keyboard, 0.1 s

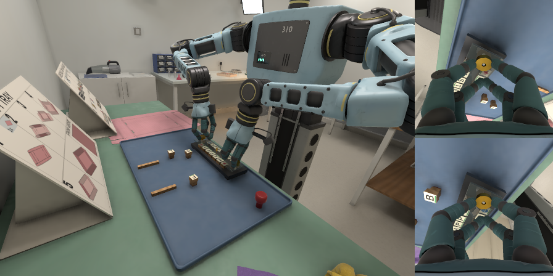R 12 313 657, 18 98 -10, 51 0 86, 19, tips 18 -18 130, 19 18 131, -19 5 130, -19 -5 130. L 92 313 501, -18 98 11, -50 0 -87, 19, tips 20 17 130, 19 -18 130, -19 -5 130, -19 4 130. Base. Camera 374, 2 44 90, 100 -6 0

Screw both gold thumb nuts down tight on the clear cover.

R> a1 s1 e6 x15 L> d2 w1 e5 x14
